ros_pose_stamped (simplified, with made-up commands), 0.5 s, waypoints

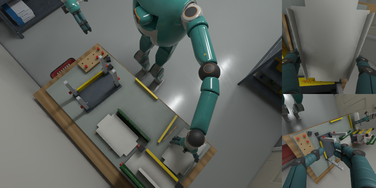R 469 -90 316, 4 60 -80, 28 76 59, 23, tips 0 -21 145, 12 20 147, -12 20 147. L 526 658 65, 10 12 -99, -4 99 11, 126, tips 0 76 144, 12 -78 144, -12 -78 145. Base. Camera 736 526 1092, -25 -23 -94, -70 72 1
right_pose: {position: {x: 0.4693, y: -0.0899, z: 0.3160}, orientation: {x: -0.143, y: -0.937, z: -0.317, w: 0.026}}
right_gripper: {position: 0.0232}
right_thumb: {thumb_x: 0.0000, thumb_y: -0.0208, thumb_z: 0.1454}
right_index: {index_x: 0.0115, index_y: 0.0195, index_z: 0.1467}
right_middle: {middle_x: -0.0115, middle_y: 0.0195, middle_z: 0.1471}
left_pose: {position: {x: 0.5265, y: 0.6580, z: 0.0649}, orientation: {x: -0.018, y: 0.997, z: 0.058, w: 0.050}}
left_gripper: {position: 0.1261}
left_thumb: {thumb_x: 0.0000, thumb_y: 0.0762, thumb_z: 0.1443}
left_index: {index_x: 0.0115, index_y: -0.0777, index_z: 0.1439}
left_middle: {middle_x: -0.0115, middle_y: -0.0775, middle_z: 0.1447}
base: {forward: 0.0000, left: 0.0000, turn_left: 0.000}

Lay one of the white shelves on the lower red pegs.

right_pose: {position: {x: 0.4685, y: -0.0903, z: 0.3161}, orientation: {x: -0.143, y: -0.937, z: -0.317, w: 0.026}}
right_gripper: {position: 0.0234}
right_thumb: {thumb_x: 0.0000, thumb_y: -0.0206, thumb_z: 0.1453}
right_index: {index_x: 0.0115, index_y: 0.0196, index_z: 0.1466}
right_middle: {middle_x: -0.0115, middle_y: 0.0196, middle_z: 0.1470}
left_pose: {position: {x: 0.4938, y: 0.6012, z: 0.1221}, orientation: {x: -0.017, y: 0.997, z: 0.057, w: 0.050}}
left_gripper: {position: 0.1217}
left_thumb: {thumb_x: 0.0000, thumb_y: 0.0479, thumb_z: 0.1509}
left_index: {index_x: 0.0115, index_y: -0.0555, index_z: 0.1507}
left_middle: {middle_x: -0.0115, middle_y: -0.0523, middle_z: 0.1522}
